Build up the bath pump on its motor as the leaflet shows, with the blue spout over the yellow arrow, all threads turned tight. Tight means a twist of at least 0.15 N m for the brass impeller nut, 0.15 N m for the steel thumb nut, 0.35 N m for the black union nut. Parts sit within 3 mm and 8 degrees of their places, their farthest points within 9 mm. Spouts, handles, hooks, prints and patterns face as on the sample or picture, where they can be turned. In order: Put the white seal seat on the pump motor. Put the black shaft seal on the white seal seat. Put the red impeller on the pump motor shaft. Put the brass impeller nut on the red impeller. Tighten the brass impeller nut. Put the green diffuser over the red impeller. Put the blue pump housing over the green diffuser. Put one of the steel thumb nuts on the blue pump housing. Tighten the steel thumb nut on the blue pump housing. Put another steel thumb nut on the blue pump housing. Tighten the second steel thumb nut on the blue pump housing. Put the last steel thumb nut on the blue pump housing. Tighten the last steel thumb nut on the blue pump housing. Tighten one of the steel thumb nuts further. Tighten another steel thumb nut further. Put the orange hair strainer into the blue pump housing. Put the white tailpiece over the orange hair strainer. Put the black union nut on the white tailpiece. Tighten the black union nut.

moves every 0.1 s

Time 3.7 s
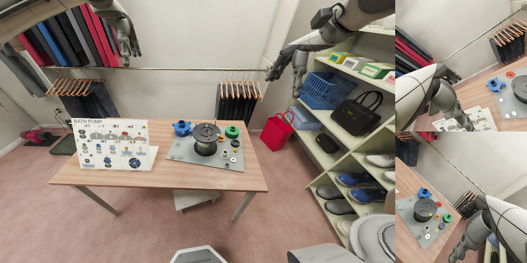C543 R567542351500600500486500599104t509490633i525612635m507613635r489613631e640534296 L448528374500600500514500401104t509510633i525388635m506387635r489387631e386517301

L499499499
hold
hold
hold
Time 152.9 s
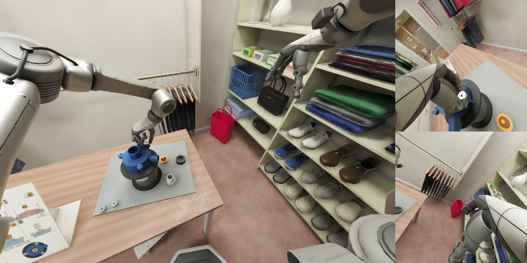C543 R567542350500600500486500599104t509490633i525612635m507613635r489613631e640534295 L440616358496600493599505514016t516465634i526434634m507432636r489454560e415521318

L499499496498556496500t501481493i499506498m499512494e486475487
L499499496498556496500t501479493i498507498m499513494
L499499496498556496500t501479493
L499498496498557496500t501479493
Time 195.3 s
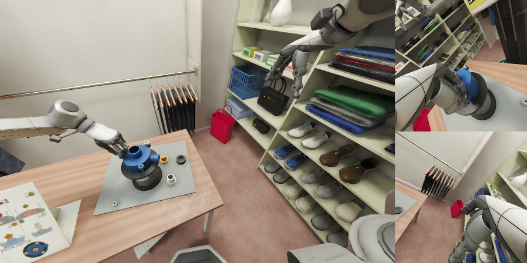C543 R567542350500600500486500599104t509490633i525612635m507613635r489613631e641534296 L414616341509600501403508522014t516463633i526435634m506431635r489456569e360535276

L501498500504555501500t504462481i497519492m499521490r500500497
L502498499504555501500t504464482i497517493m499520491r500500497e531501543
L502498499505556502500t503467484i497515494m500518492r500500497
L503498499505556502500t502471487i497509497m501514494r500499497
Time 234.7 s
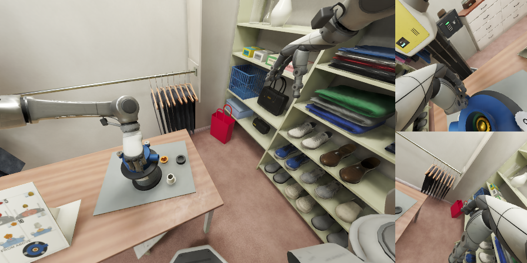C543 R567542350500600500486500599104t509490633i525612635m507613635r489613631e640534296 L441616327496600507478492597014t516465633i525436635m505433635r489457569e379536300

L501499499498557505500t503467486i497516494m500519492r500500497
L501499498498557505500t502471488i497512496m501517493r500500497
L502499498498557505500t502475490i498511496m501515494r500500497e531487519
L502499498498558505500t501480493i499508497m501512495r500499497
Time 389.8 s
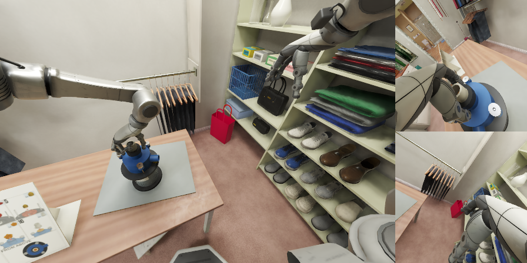C543 R567542350500600500486500599104t509490633i525612635m507613635r489613631e640534296 L433609342500600500591500541066t512490634i525408636m507408636r489456571e394522308

L499500499500447499500e506507506
L499499499500447499500
L498500498500447499500
L497500499500447499500
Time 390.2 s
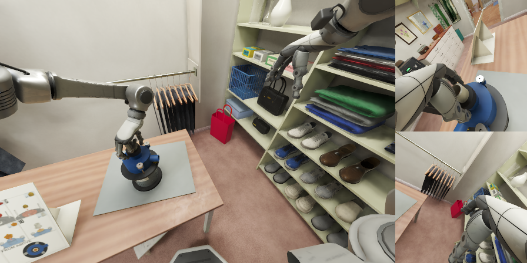C543 R567542350500600500486500599104t509490633i525612635m507613635r489613631e640534296 L433609342500600500537500593066t512490634i525408636m507408636r489456571e393526309

L497501499500447499500e481513490
L498500499500447499500
L499499498500458499500
L499499498500479499500
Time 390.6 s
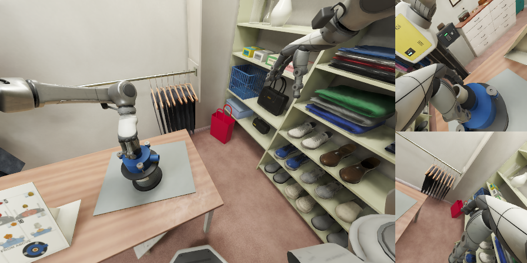C543 R567541350500600500486500599104t509490633i525612635m507613635r489613631e640534296 L432609342500600499473501596066t512490634i525408636m507408636r489456571e385530304

L499500499501494499500
hold
hold
L499499499500502500500t501497500i500503500m500504500
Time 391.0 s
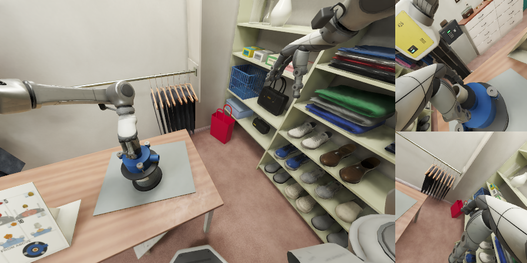C543 R567542350500600500486500599104t509490633i525612635m507613635r489613631e640534296 L432609342500600500472500596066t512490634i525408636m507409636r489456571e383530303

L499499498500503500500t501493500i500506500m500507500
L499499499500506500500t502490500i500509500m500506500
L500500499500511500500t501496500i500505500m500506500
L501500499500526500500t500502500i500505500m500505500
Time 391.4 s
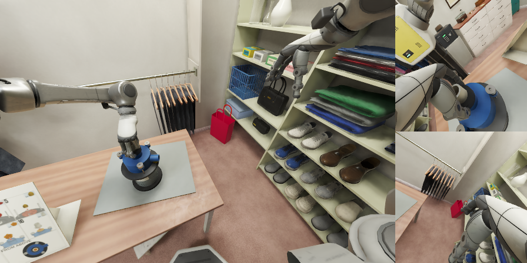C543 R567542350500600500486500599104t509490633i525612635m507613635r489613631e640534296 L432609342500600500480500598054t513485634i526415636m507415636r489456571e385530304

L501499499501540500500t500492499i500504499m500505498
L501499499501541500500t502473495i499512498m499512496r500500497
L500499499500535501500t504456487i498520495m499519493e518491510
L500499499500527501500t505454485i498523495m499522493r500500497
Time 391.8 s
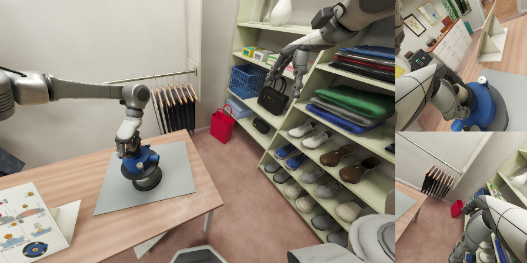C543 R567542350500600500486500599104t509490633i525612635m507613635r489613631e640534296 L432609342500600500537500593050t513483634i526416635m506417635r489456569e391527308

L500499499500519501500t505453484i498525494m500523492r500500497
L500498498500512500500t505454484m500524492r500500497
L499499498500508500500t504458486i497523495m500522493r500500497
L499499499500505500500t503464490i497519496m500519495r500499497
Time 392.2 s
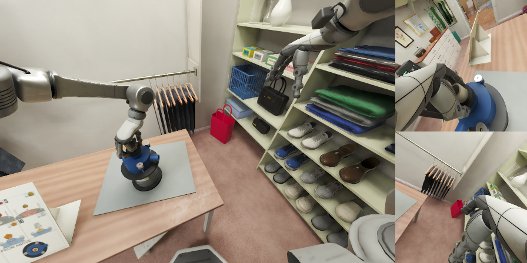C543 R567542350500600500486500599104t509490633i525612635m507613635r489613631e640534296 L433609342500600500552500586050t513482634i527417635m507417635r489456565e394526309

Lt502472494i497515498m500515497r500499497
Lt501479496i498512498m500512497r500499497
Lt501483498i498510499m500510498r500499497
Lt500487498i498509499m500508498
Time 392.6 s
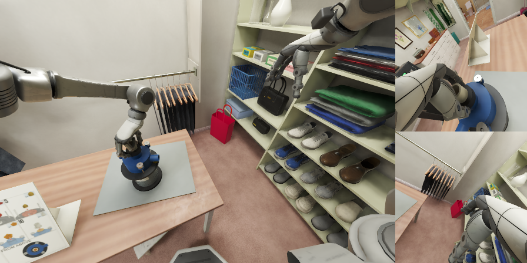C543 R567542350500600500486500599104t509490633i525612635m507613635r489613631e640534296 L433609342500600500552500585051t513483634i526416635m507416636r489455561e394525309

Lt501484498i498510499m500509498r500499498
L500499499500507500500t502475495i498514498m500513497
L500499499500519500500t503464490i498520496m499519494r500499500
L500499499500528500500t504460488i498522495m499520493
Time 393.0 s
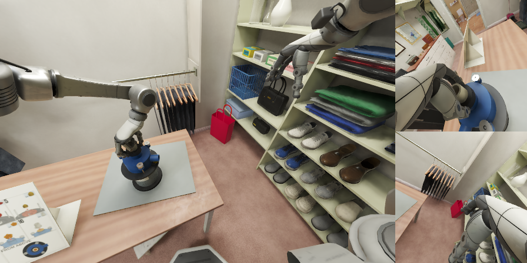C543 R567542350500600500486500599104t509490633i525612635m507613635r489613631e640534296 L433609342500600500566500575050t513483634i526416636m506417635r489454560e395525310

L500499498500531500500t503461489m500520494
L500499498501532500500t503463489i497521495
L500499498501532500500t503465491i497520496m500518495e505488499
L500499498500528500500t502470493i497517497m500516496
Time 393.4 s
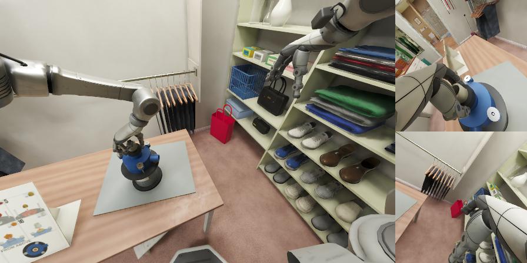C543 R567542350500600500486500599104t509490633i525612635m507613635r489613631e640534296 L433609342500600500592500539050t513483634i526416635m507417635r489453561e396520309

L500499499500521500500t502473494i498515497m500514496r500500499
L501499499500515500500t501477495i498513498m500512497
L501499498500511500500t501480496i498511498m500511497
L500499498500507500500t501481497m500511498
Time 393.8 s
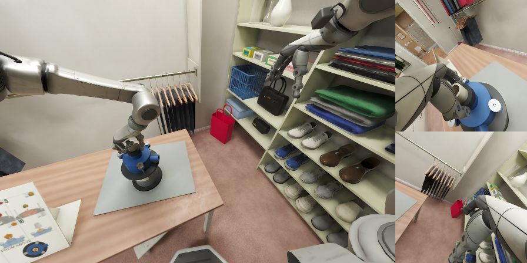C543 R567542350500600500486500599104t509490633i525612635m507613635r489613631e640534296 L433609342500600500598500519051t513483634i526416635m507416635r489453560e396518308

Lt501477496i498514498m500513497
Lt502469493i498518497m500516496
Lt503464490i498520496m500519494
Lt503463490i497521496
L500499498500507500500t503465491i497520496
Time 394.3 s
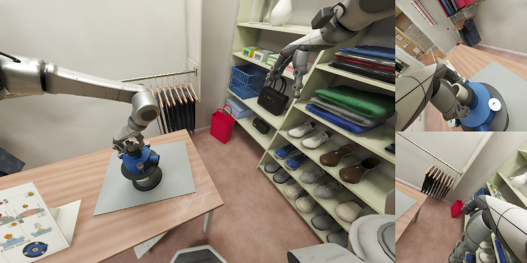C543 R567542350500600500486500599104t509490633i525612635m507613635r489613631e640534296 L433609342500600500598500517050t513482634i526416635m507416635r489453560e396517308

L500499498500519500500t502466491m499518495
L500499498500528500500t502468492i497518497m500517496
L500499498500531500500t502471493i498517497m500516496
L501499498500532500500t501473494i498516497m500515496
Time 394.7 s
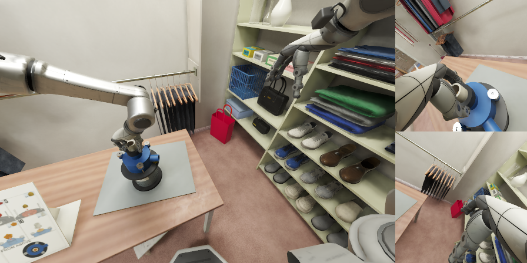C543 R567542350500600500486500599104t509490633i525612635m507613635r489613631e640534296 L433609342500600500598500479050t513482634i526416636m507416636r489453560e393515305

L500499498500532500500t501475494m500514496e489490488
L500499498501529499500t501476495i498515497
L501498498501522499500t501476495
L501498498500515500500t501475495
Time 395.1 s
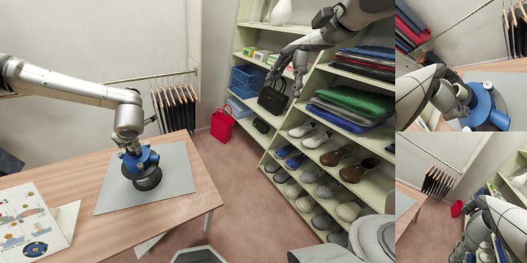C543 R567542350500600500486500599104t509490633i525612635m507613635r489613631e640534296 L433609342500600500585500448050t513482634i526416635m507416636r489453560e389511300

L501499498500511500500t501473494i497517497m500516496
L501498498500507500500t502471493i497518497
Lt502470493m500517496
Lt502468492i498520496m500518495
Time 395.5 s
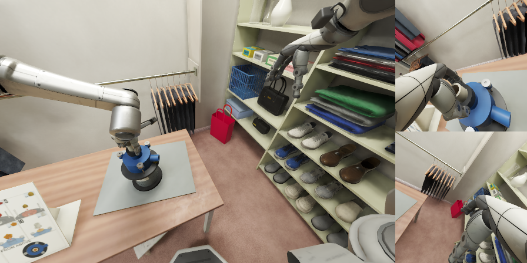C543 R567542350500600500486500599104t509490633i525612635m507613635r489613631e640534296 L433609342500600500579500439050t513482634i526415635m507416636r489453560e387511299

Lt502468492
Lt502469492
L501499498500507500500t502470492i497519496
L501499498500519500500t501471493i497519497m500517495
L501498498500528499500t501471494i497518497
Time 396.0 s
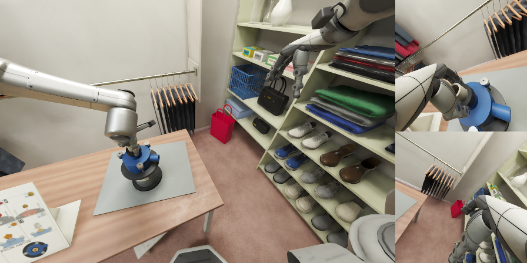C543 R567542350500600500486500599104t509490633i525612635m507613635r489613631e640534296 L433609342499600500568500427050t513482634i526415635m507416636r489453560e385510297

L500498497500532499500t501472494e479496477
L500499497500533499500t501472494m500516496
L501499497500533500500t501474494i498517497
L501498497500528500500t501475494m500515496
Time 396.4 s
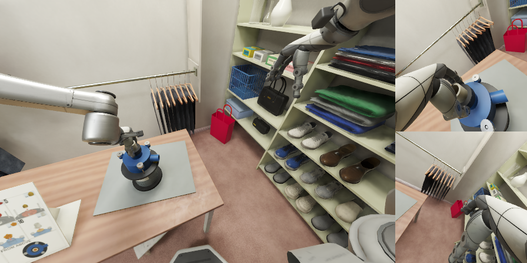C543 R567541350500600500486500599104t509490633i525612635m507613635r489613631e640534296 L433609342499600500529500404050t513482634i526415636m507416636r489453560e376509287

L501498497500522499500t500476495i498516497
L501498497500516499500t501474494i498517497m501516496
L501498497500511499500t501472494i498518497m501517496
L501498497500507499500t501471493
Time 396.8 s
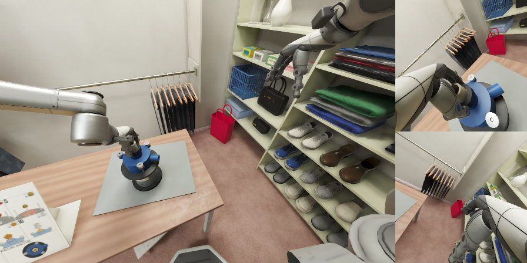C543 R567541350500600500486500599104t509490633i525612635m507613635r489613631e641534296 L433609341500600500509500400050t513482634i526415636m507415636r489453560e372509281

Lt501472493m500517495
Lt501472494
Lt501473494
Lt501473494m500516496
L501498497500504500500t500474494i497517497e501497500
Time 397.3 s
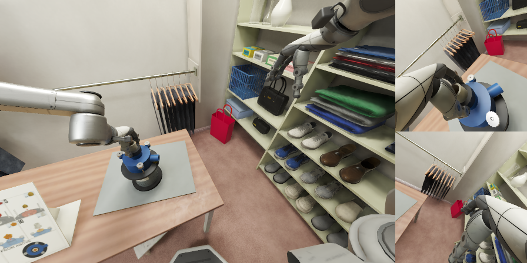C543 R567542350500600500486500599104t509490633i525612635m507613635r489613631e640534296 L433609341500600500507500400050t513482634i526415636m507415636r489453560e371510280

L501498497500512500500t500474494e498497495
L501498497500517500500t500474494
L501498497500518499500t500474494
L501498497500515499500t500473494
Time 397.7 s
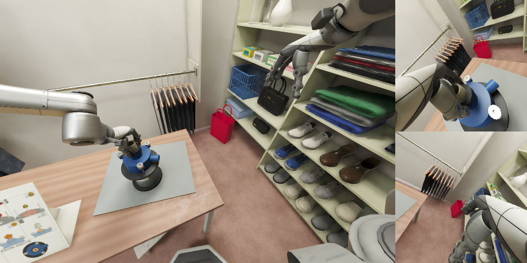C543 R568542350500600500486500599104t509490633i525612635m507613635r489613631e641534296 L433609342500600500485500401050t513482634i526415636m507416636r489453560e369509277

L501498497500511500500t500473494i498518497
L501498497500507500500t500473494
Lt500473494
Lt500473494
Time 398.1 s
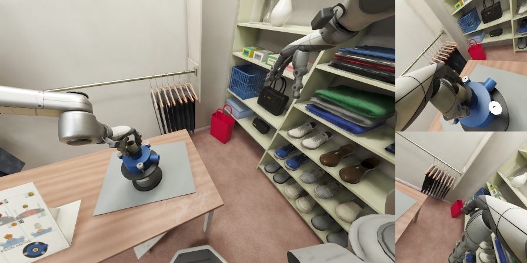C543 R567542350500600500486500599104t509490633i525612635m507613635r489613631e641534296 L433609341500600500477500403050t513482634i526415636m507416636r489453560e368509275

Lt500473494
Lt500474494i498517497
Lt500486498i499509499m500508498
L501498497500498500500t500500501i500501500m500501500
L501498497500496500500t500501500i500499500m500499500
L501499497500493500500
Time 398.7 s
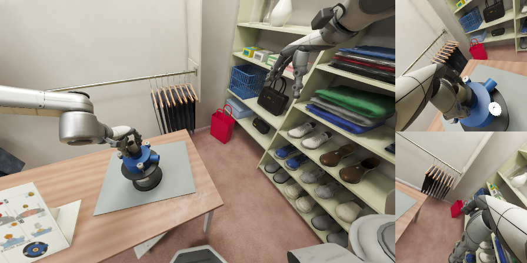C543 R567542350500600500486500599104t509490633i525612635m507613635r489613631e640534296 L433609341500600500481500402054t513484634i526413636m507413636r489453560e368509276

L501499498499482499500t500500499i499500500m500500499
L500500499499465500500t500501500i499500500m500500499e516502525
L500500499500453500500t499505500i499496500m500497500r500500501
L500499499501448501500t499507500i499493500m500494500r500502505e533502542
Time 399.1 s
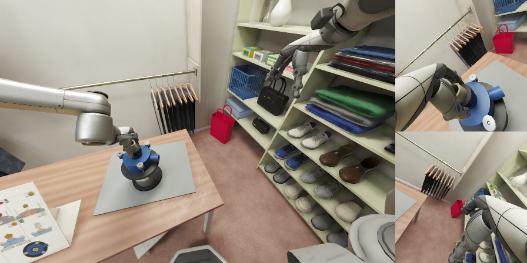C543 R567542351500600500486500599104t509490633i525612635m507613635r489613631e640534296 L433609342501600500530499405059t513486634i525411636m507410636r489453560e373510284

L500499499500448501500
L500499500500448501500i500498500m500498500r500501506
L500500500500448501500t500501500i501502500m500501500r500501506e535508537
L499500499500448501500r500501506
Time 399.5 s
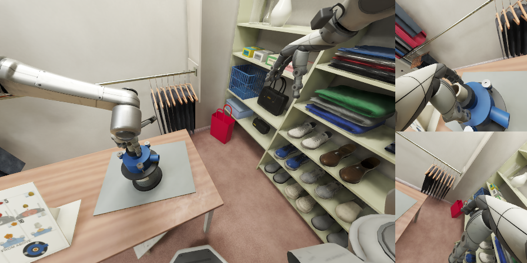C543 R567542350500600500486500599104t509490633i525612635m507613635r489613631e640534296 L433609342501600500582499442067t512490634i525407636m507407636r489455567e386512299

L499499499500448501500
L499500499500448500500
L499500499499448500500r500500501e516517517
L498500499499448500500
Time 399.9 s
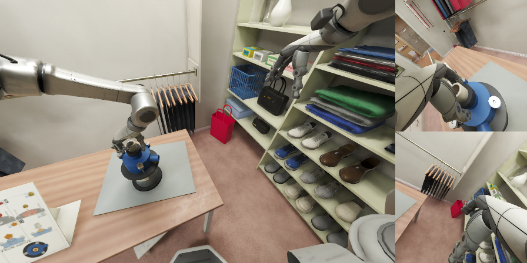C543 R567542350500600500486500599104t509490633i525612635m507613635r489613631e640534296 L433609342500600500599499512066t512490634i526408636m507408636r489456571e394518307

L499499499500459500500
L499500499500479500500
hold
L499499498500500500500
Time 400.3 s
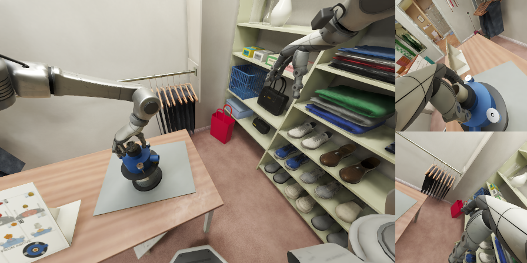C543 R567542350500600500486500599104t509490633i525612635m507613635r489613631e640534296 L433609342500600500588500548066t512490634i526408636m507408636r489456571e396521309

hold
L499499499500501500500t501496500i500502499m500504499
L499500500500502500500t501493500i500506499m500507499
L499500499500505500500t502490500i500509500m500510500
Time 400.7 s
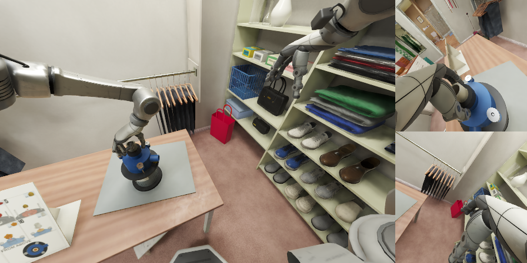C543 R567542350500600500486500599104t509490633i525612635m507613635r489613631e640534296 L433609342500600500589500546057t513486634i526412635m507413635r489456571e396521309

L499499499500508500500t501496500i500506500m500505500
L499499498500517500500t500501500i499500500m500499500
L500499498500533500500t501484498i499508499m500507498r500500499
L500499498500541500500t503466492i498516498m500515496r500500497
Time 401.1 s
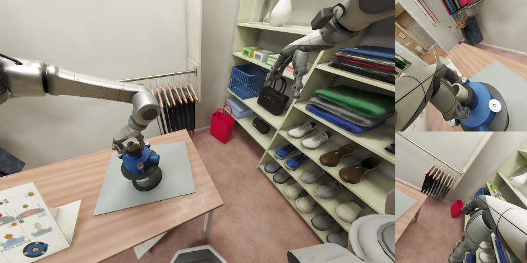C543 R567542350500600500486500599104t509490633i525612635m507613635r489613631e640534296 L433609342500600500599500514052t513482634i526414635m507415635r489456571e395519308

L500499498501539500500t505454485i498524495m499522493e495486491
L500498499501530500500t504456485i498525495m499522493r500500497
L500498499500522500500t504455484i498527494m500524492r500500497
L500499499500515500500t504456484r500500497
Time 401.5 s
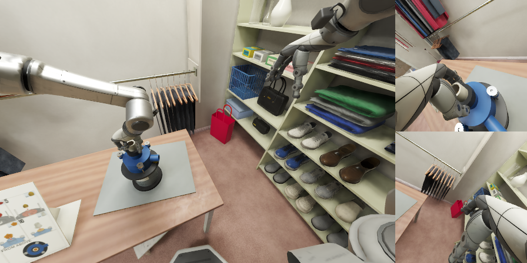C543 R567542350500600500486500599104t509490633i525612635m507613635r489613631e640534296 L433609342500600500596500474049t513481634i527414635m506416635r489456567e393514305

L500499499500510499500t503460487i497525495m500522494r500500497
L500498499500506499500t502466490i497520496m499518495r500499497
Lt502472493i498517497m500515496r500499497
Lt501477495i498514498m500513497r500499497
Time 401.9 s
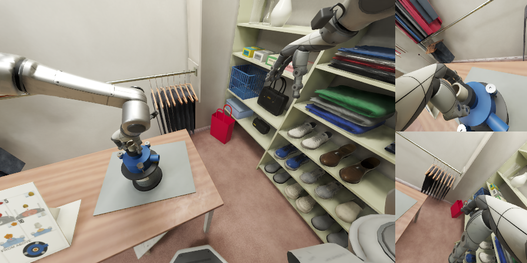C543 R567542350500600500486500599104t509490633i525612635m507613635r489613631e640534296 L433609342500600500594500466050t513481634i526414635m506415635r489455563e391513303

Lt500481497i499513499m501511498r500499497
Lt500483497i498511499m500510498
L500499499500506500500t500482497i499512499r500499499
L501499499500519500500t501475495i498516498m500514497r500499499
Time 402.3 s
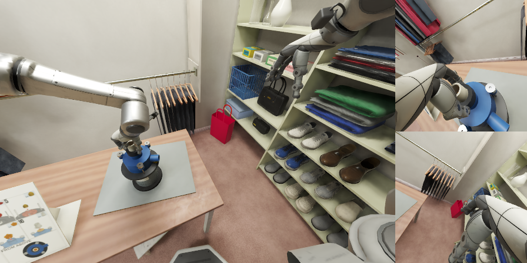C543 R567542350500600500486500599104t509490633i525612635m507613635r489613631e640534296 L433609342500600500592500460051t513482634i526414636m506415635r489454561e391513303

L500499499500528500500t502466491i498520496m500518495
L500499498501531500500t503461488i498523495m500521494
L501499498500532499500t503462488
L501499498500532499500t502463489i498522496m500520494e480495479
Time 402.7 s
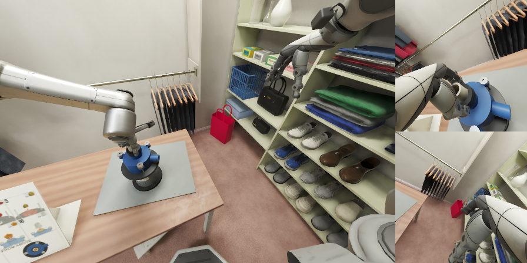C543 R567542350500600500486500599104t509490633i525612635m507613635r489613631e640534296 L433609342500600500570500429050t513481634i527415635m506416635r489454560e384511296

L501498498500528499500t502465490i497521496m500519495
L501498498500521500500t502468491i497519496m500518495
L501499498500515500500t501473493i497516497m500515496
L501499498500511499500t500477495i498514498m500513497
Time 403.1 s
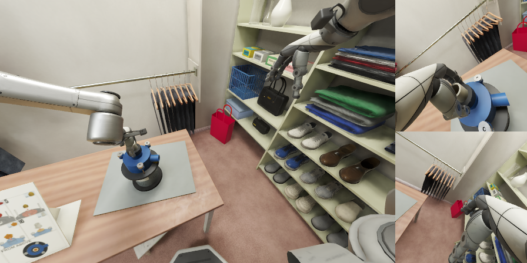C543 R567542350500600500486500599104t509490633i525612635m507613635r489613631e641534296 L433609341499600500542500409050t513481634i526414635m506416635r489454560e378510289

L502499498500507499500t500479495i499513498m500511497
Lt500480496
Lt500479496m501512497
Lt501472493i498518497m501516496
Lt502466491i498520497m500518495
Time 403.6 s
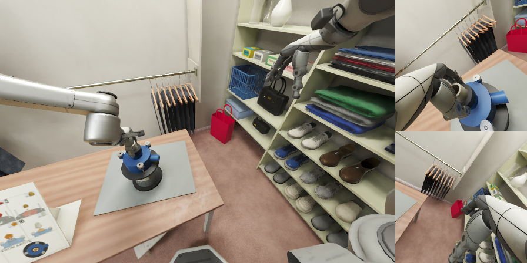C543 R567542350500600500486500599104t509490633i525612635m507613635r489613631e641534296 L433609342500600500538500407051t513482634i526415635m507416635r489454560e377510288

L502498498500509500500t502462489i497522496m500520494
L502499498500525500500t502462489
L501499498500532499500t502463489
L501498497500527499500t501465490i498520496m500518495e487498480
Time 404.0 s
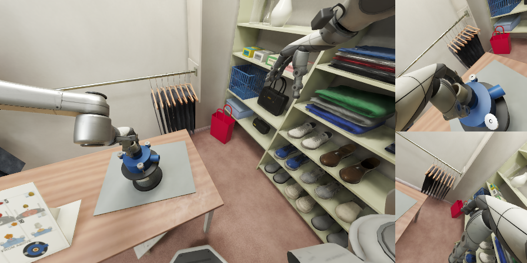C543 R567542350500600500486500599104t509490633i525612635m507613635r489613631e641534296 L433609342499600500511500401050t513481634i526415636m506416635r489454560e372510281

L501498498500519499500t501468491i498519496m500517495
L502498498500512499500t500471493i498518497m500516496
L502498498500507499500t500472493i498517497m501515496
Lt500474494i498516497m501514496
